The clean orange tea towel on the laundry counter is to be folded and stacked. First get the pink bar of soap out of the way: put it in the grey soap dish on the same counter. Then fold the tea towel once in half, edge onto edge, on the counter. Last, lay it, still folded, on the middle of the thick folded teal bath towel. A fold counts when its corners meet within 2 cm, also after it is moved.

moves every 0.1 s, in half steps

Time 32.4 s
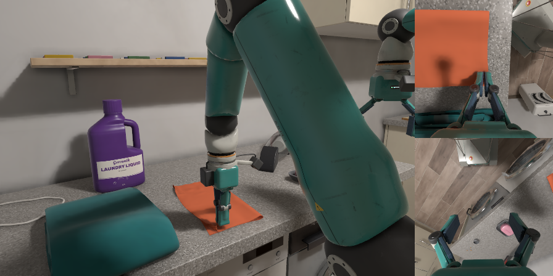C513 R599539400500600500402500522096e636483338 L505586392500600500539500408002e513480337

L477510490
L475506488
L475504490
L483504491
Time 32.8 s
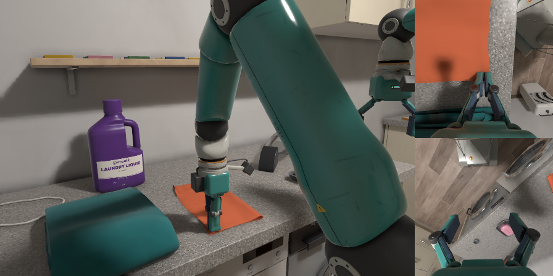C513 R599539400500600500402500522096e636483338 L500587390500600500539500408002e512481337

L492508497
L498508498
hold
L498496498
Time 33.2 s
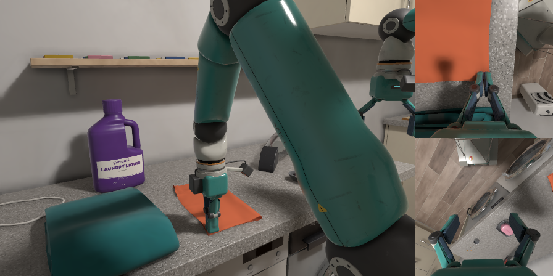C513 R599539399500600500402500522096e636483338 L499588389500600500539500408002e511481338

L500480500
L508462505500500500512
L525446512504500502500
L542452519506500503529
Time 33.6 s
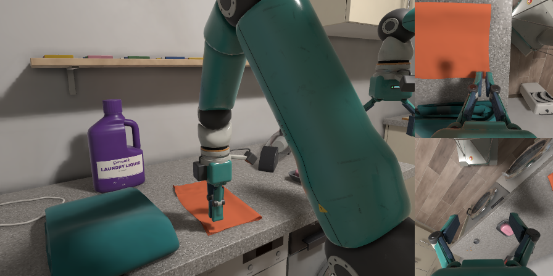C513 R599539400500600500402500522096e636483338 L502580391499600502539502408012e513479334

L554472523506498503500
L552488526506500501521
L538492521506500501500
L521494510
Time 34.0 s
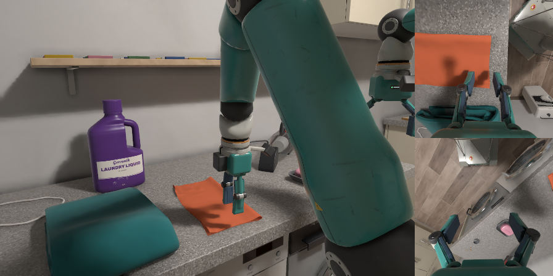C513 R599539400500600500402500522096e636483338 L512577396497600506539507408038e516478333

L508496501
hold
hold
L498514498
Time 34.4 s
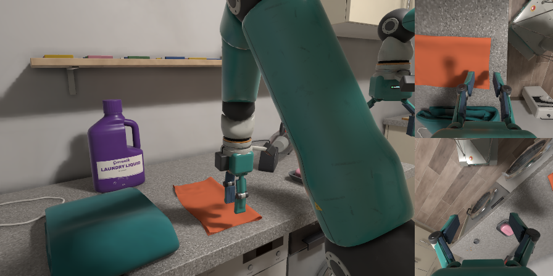C513 R599539400500600500402500522096e636483338 L513577396497600506539507408038e516478333

L496530498
L496538498
L494540499
L496536498
